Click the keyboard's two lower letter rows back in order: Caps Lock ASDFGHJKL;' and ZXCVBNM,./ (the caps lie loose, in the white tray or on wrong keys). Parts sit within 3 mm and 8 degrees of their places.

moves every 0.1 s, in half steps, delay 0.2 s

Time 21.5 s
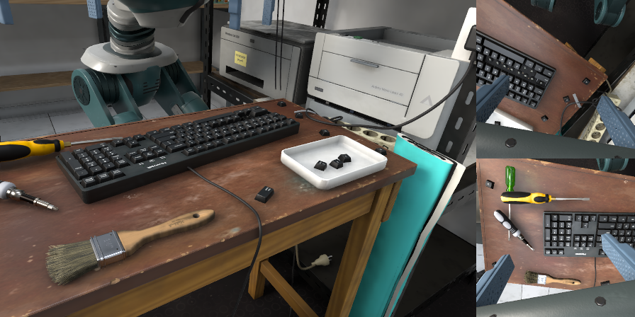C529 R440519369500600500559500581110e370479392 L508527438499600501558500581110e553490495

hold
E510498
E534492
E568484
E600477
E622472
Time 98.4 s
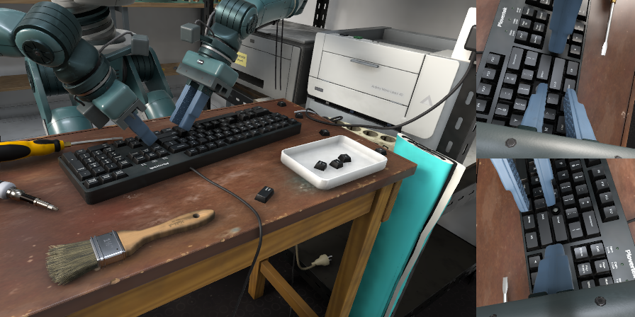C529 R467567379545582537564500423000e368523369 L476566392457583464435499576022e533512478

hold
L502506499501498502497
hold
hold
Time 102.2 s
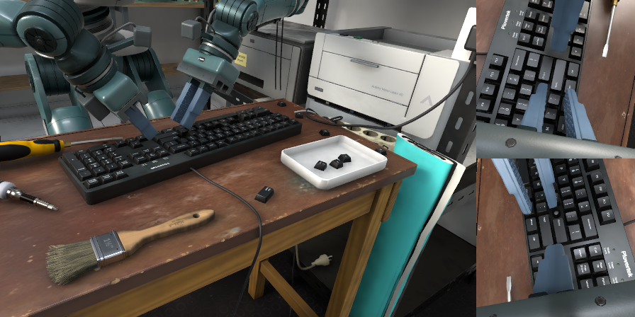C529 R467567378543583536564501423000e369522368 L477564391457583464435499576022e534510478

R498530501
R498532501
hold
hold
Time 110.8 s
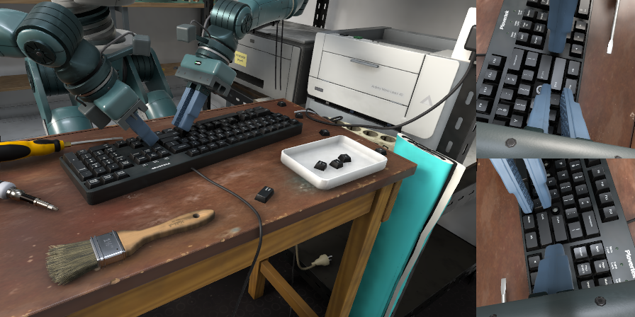C529 R467567378545582537564499423000e369523369 L476566392462582458435508576014e534512480

hold
R498522501 L500498497500500500506
R498510501 L502492496501500502500
R498508501 L504480489503500503500
L504472480505500506500
L506484476508500506500
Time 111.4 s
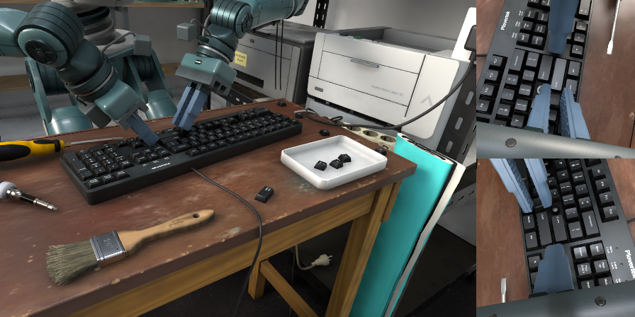C529 R467567378544582537564500423000e369523368 L477565391461582459435507576014e534511479

L506502476508500506500
L503510485505500503500
L500506494501500502500
hold
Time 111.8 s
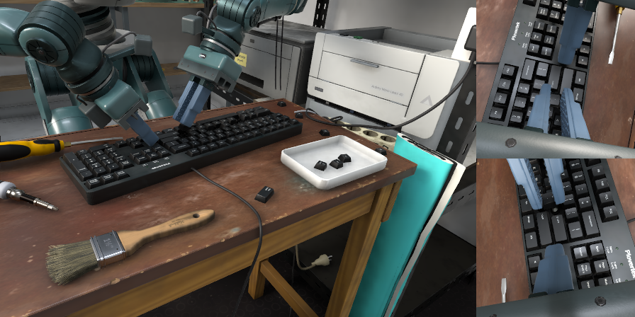C529 R467567378544582536564500423000e369523368 L478562386458583463435501576014e532510475

hold
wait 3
L498502501
hold
hold
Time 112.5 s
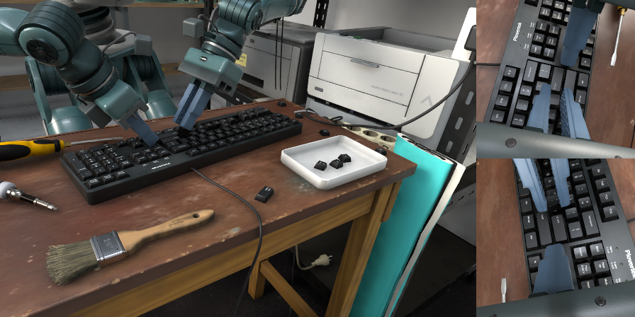C529 R467567378544582536564500423000e369523368 L478563386457582463435500576014e532510475

hold
L500506500501504502500
L500512500501508502500
L500516500500506500500
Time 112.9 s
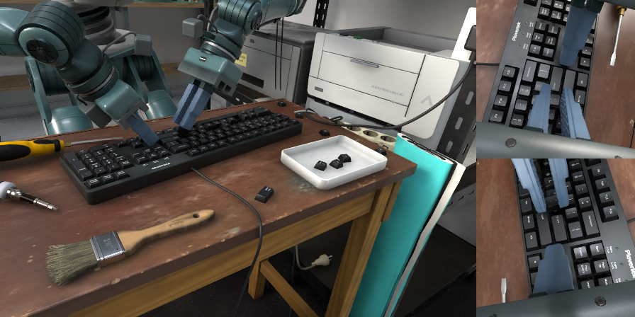C529 R467567378544582536564500423000e369523368 L478564386456582464436500577014e532510475

L500516500
L502514499
L502510499500500500510
L498506501500500500509
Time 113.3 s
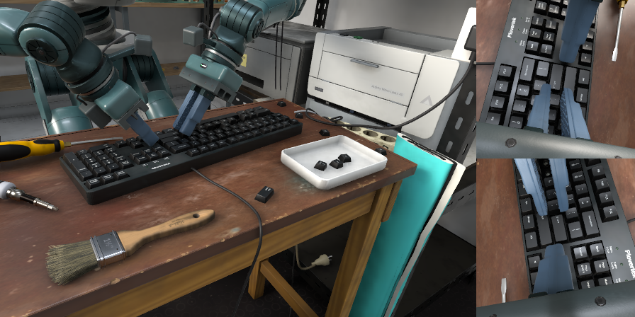C529 R467567379544582536564500423000e369523369 L478566386456582464438500578010e531512475

hold
hold
hold
L502498499
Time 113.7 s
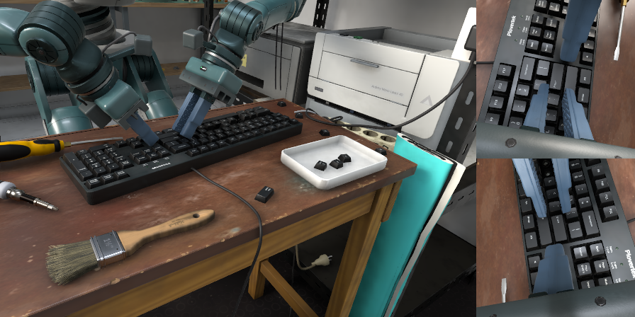C529 R467567379544582536564500423000e369523369 L478567387456582464438500578019e531512475

L502494499
L499490498
L499490498
hold
L502498499
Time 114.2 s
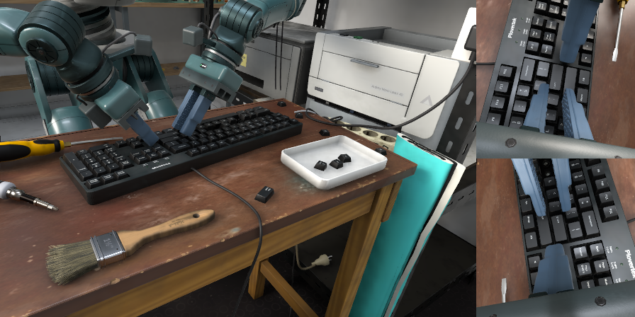C529 R467567379544582536564500423000e369523369 L478565386456582465438500578019e531511475

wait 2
L500500500
L500500500500500500481
L498502501500504500500
L498504501500506500500
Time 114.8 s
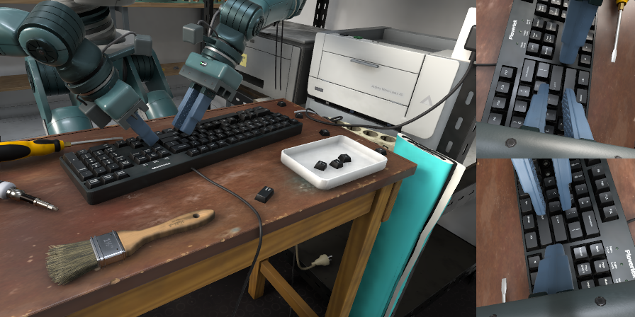C529 R467567379544582536564500423000e369523369 L478565386456582464438500578017e531511475

L497506500500506500500
L499506498
L500508500
L500510500500498500500
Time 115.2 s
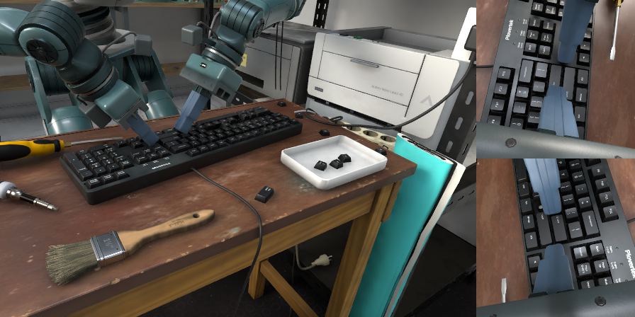C529 R467567379544582536564500423000e369523369 L477566386455582466441500580000e531512474

L500510500500492500500
L500510500501486502500
L500526500
L500546500502496499500
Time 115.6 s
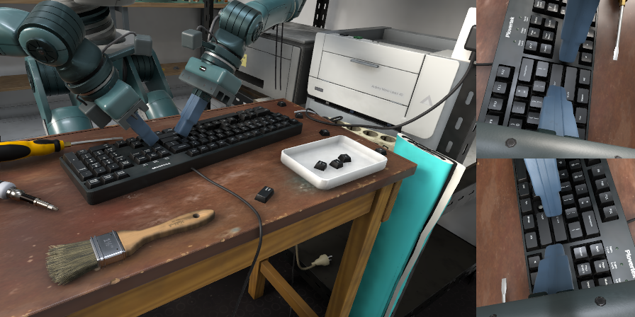C529 R467567379544582536564500423000e369523369 L477567386456582463436500576000e531512475

L501548502
hold
hold
R500494497 L501530502
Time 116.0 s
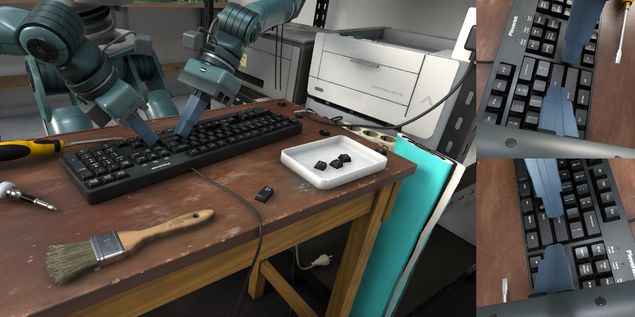C529 R467567379544582536564500423000e369523369 L477567386456581461435501576000e531513476

R502482499 L501514502
R510472502 L501500502
R520476512 L501486502502500499522
R537484521 L505476509
R549494529 L514474520
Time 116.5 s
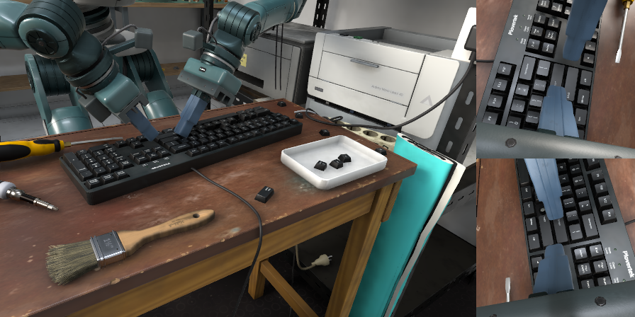C529 R469563380543583536564500423000e371522368 L477566386457582463435500576003e531512475

R550502531 L525482536
R542508528 L534488550501500502500e527484548
R528514518 L534496550
R515518508 L531502542
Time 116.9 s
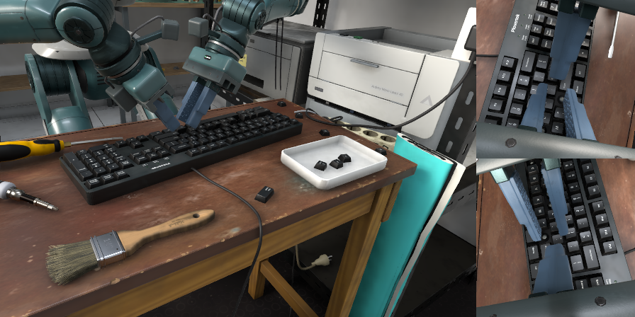C529 R479563386543583537564501423000e381524368 L482562394457582463435500576022e536509483

R505522503 L519512531
R501524502 L510516518
R500526500 L505512506
R497530500
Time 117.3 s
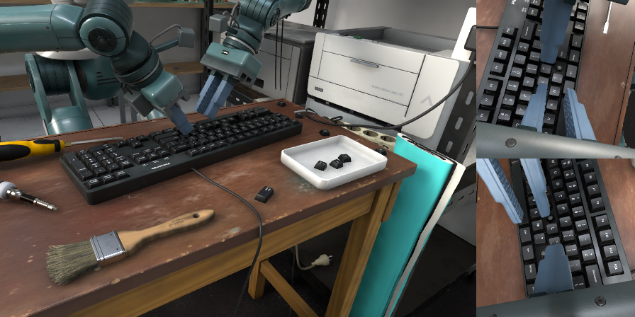C529 R481567387543583536564500423000e383526369 L487564401456582463435500576022e539509490

R497530500
hold
hold
hold
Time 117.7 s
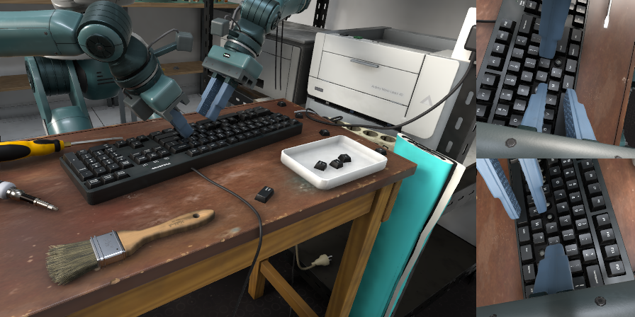C529 R481567387544582537564500423000e382526369 L487564401457582463435500576022e539509490

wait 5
L503512497
L505522496
L503524497
L502518499
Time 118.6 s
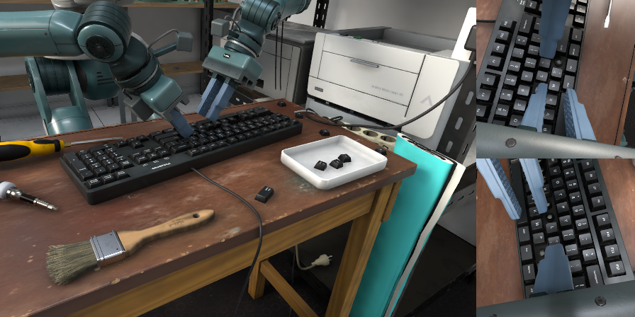C529 R481567387544582537564500423000e382526369 L488566401457582463435500576022e538510490

L502510499
L502506499
L502506499503500500497
hold
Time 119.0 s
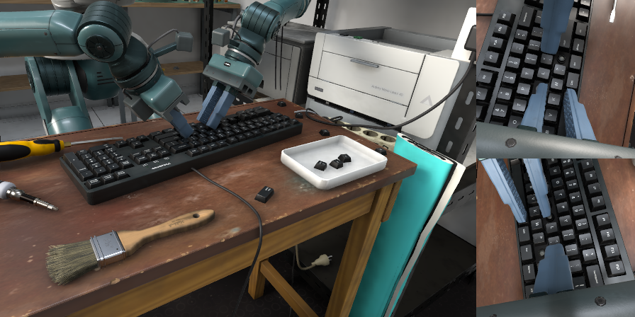C529 R481567387544582537564500423000e382526369 L488568401456582463435500576022e538511490

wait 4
L503504497
L503502497
hold
L503502497500500500496
hold
hold
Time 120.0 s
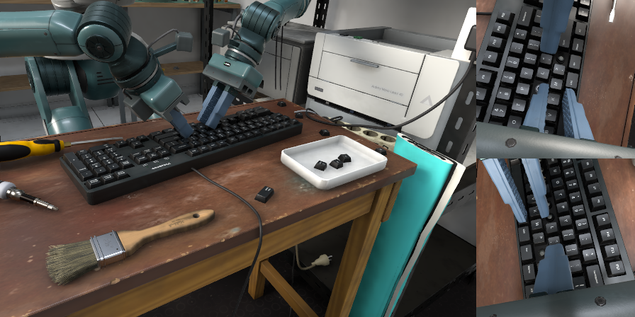C529 R481567387545582537564500423000e382526369 L487568401456582464435499576019e538511490

L500502497500500500496
hold
R498532501
hold
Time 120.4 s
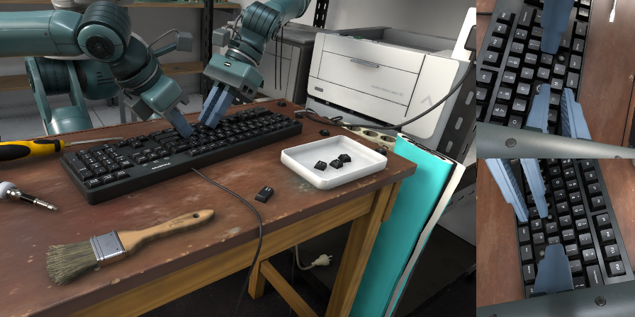C529 R481567387544582537564500423000e382526369 L488568401456582464435499576015e538511490

L500502497500500500506
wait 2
L500500497496500498490
L500496497493500495500
L500494497491500492500
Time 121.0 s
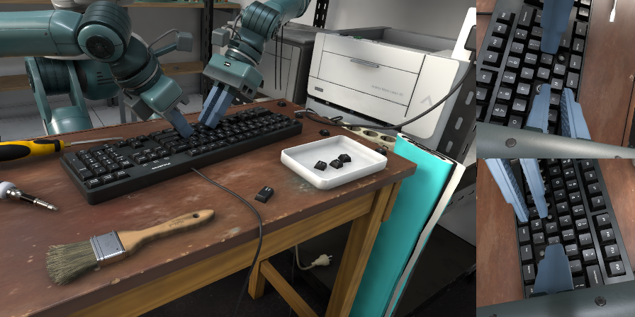C529 R481567387544582537564500423000e382526369 L488568401457583463435500576015e538511490

L500492497491500492500
L502494499492500494500
L503502500495500497500
hold
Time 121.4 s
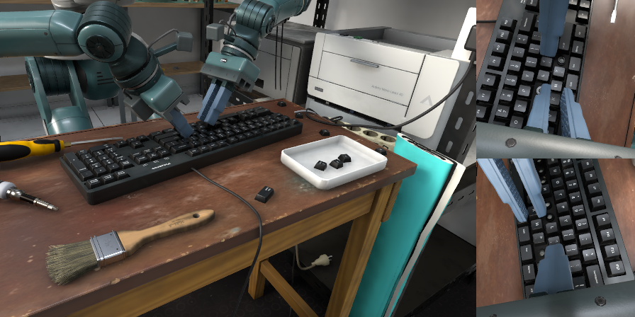C529 R481567387545582537564500423000e382526369 L487566400462582458435509576015e539510491

hold
hold
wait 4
R498520501 L502498499500500500506
R498512501 L503492497
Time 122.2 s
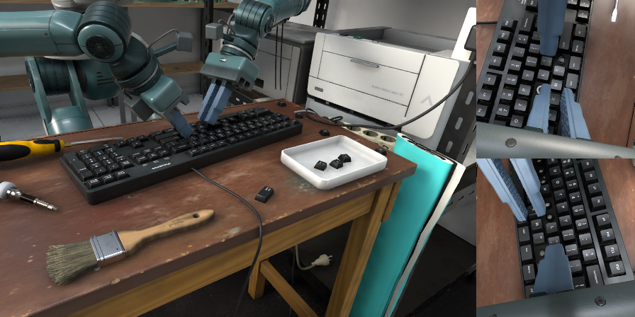C529 R481567387545582537564500423000e382526369 L487566401462582457435510576015e539510492

R498510501 L504480489504500502500
L504474480508500506500
L506486476511500509500
L507504478511500509500
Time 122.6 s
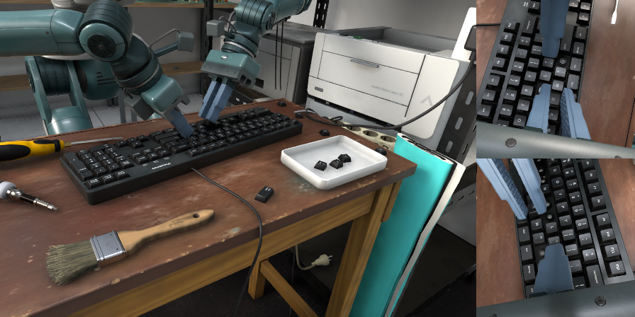C529 R481567387544582537564500423000e382526369 L488562399461582459435507576015e539509490

L503508485
hold
hold
hold
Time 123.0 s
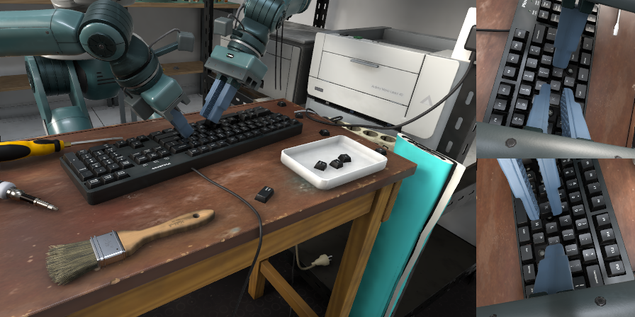C529 R481567387544582536564500423000e382526369 L489563395457582463435500576015e537509486

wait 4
L501508502
L500514503
L498518501
L500516500
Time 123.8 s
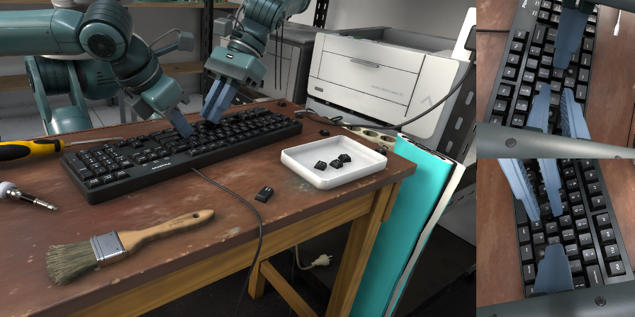C529 R481567387544582536564500423000e382526369 L489564396457582463435500576015e537510486

L502514499
L502510499501500502510
L500506500501500502505
hold
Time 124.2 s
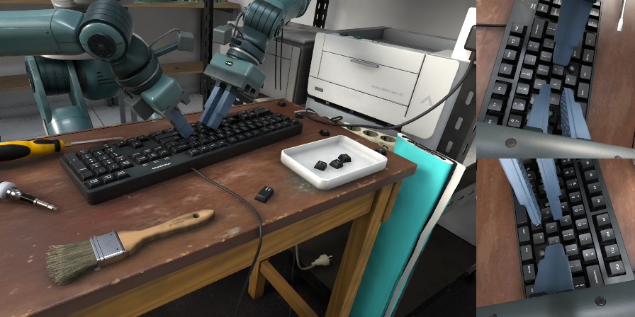C529 R481567387544582536564500423000e382526369 L489567396457582463435500576018e537511486

hold
hold
L502498499
L502494499
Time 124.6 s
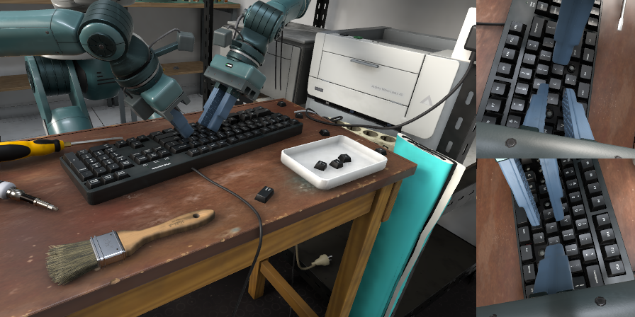C529 R481567387544582536564500423000e382526369 L489567396457582463435500576020e537511486

L502490499
L502490499
L500494500
hold
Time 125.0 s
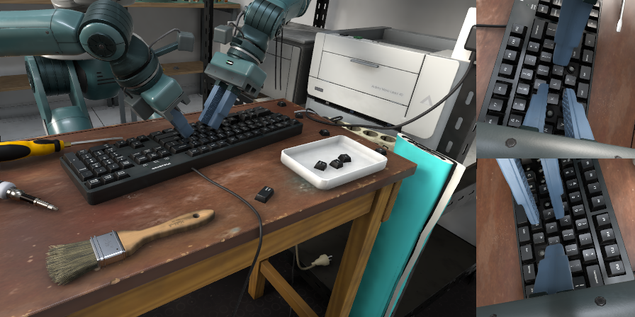C529 R481567387544582536564500423000e382526369 L489565396457582463435500576020e537510486

hold
hold
L499502498500500500480
L497502497
L499504498
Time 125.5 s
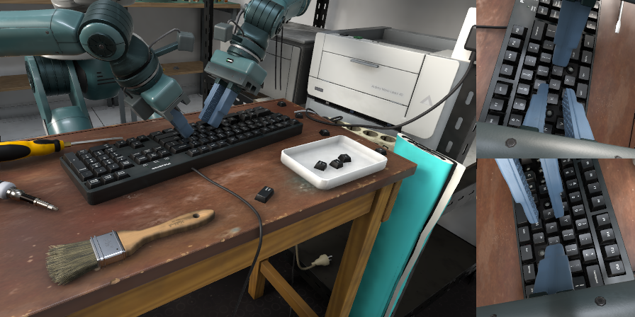C529 R481567387544582536564500423000e382526369 L489565396457582463435500576018e537510486

L502506499
L502510499
L500514500
L500532500
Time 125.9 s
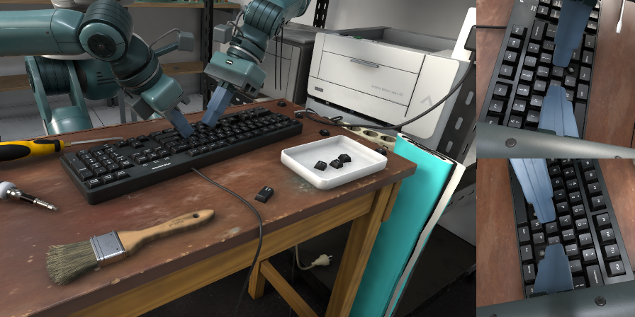C529 R481567387544582536564500423000e382526369 L489566395457582463435500576000e537511486

L500546500
L501548502
hold
R500510500
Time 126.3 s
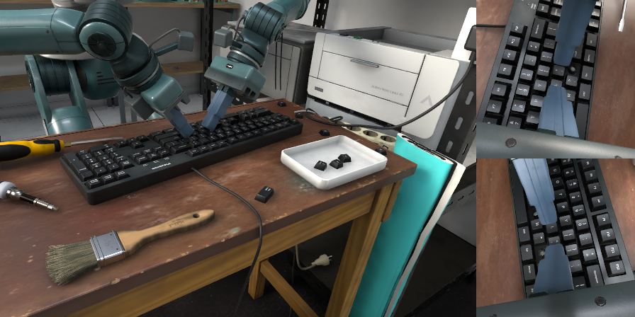C529 R481567387544582536564499423000e383526369 L489567395456581461435501576000e536512487

hold
L500544500
R499520498 L500530500
R499530498 L500514500
R497532500 L500500500
L497486500503500497522
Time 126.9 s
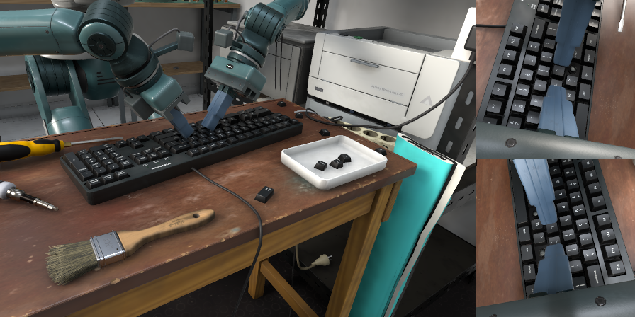C529 R481567387544582536564499423000e382526369 L489567395456582462435500576000e536512486

L490476503
L482476507
L481492508501500502500
L484506506
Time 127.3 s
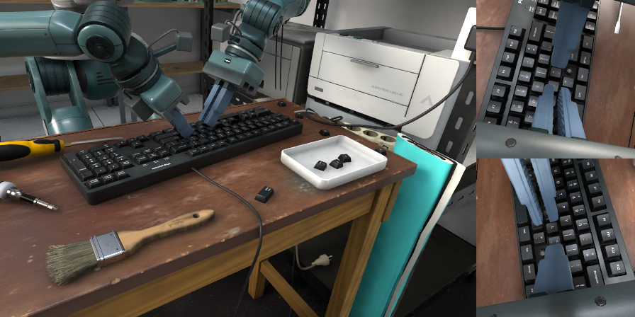C529 R481567387545582537564500423000e382526369 L486563397457583464435500576021e537510486

L491510502
L497504500e502494499
hold
hold
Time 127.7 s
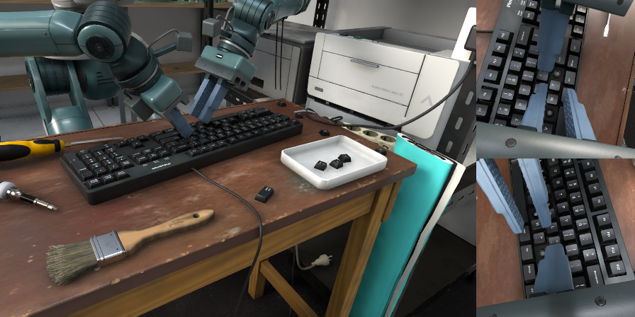C529 R481567387545582537564500423000e382526369 L484564398457583464435499576022e537510486

hold
hold
L503504497
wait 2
L502502496
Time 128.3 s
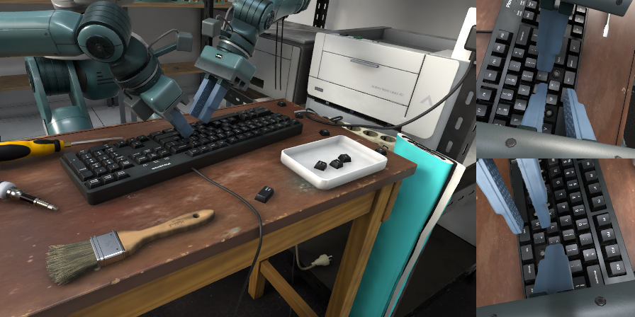C529 R481567387545582537564500423000e382526369 L484564398457583464435499576022e537509486

hold
hold
L502512499
L502522499
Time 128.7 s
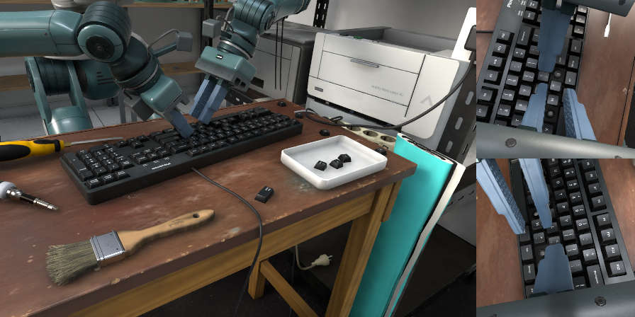C529 R481567387545582537564500423000e382526369 L484564397457583464435499576022e537509486

L500526500
L502520499
L502512499
hold
